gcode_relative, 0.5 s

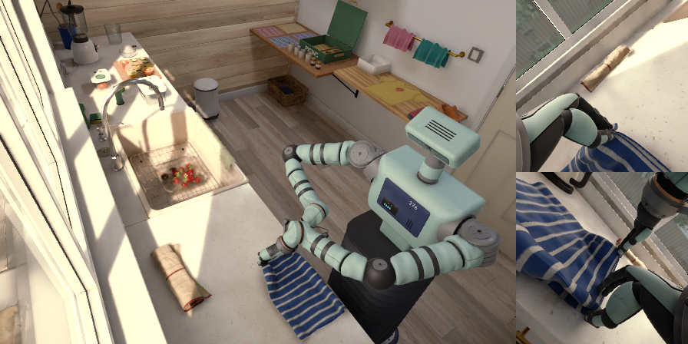R 378 -190 926, 11 0 -99, 99 0 11, 37, tips 12 15 104, 17 64 105, 3 64 105. L 506 -174 975, 1 -17 -99, -100 7 -2, 0, tips 12 -28 105, 17 -39 104, 4 -39 104. Base. Camera 938 397 2063, -41 -62 -67, -86 51 6

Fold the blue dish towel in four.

T1 G91 G1 X8.8 Y-0.2 Z-0.1
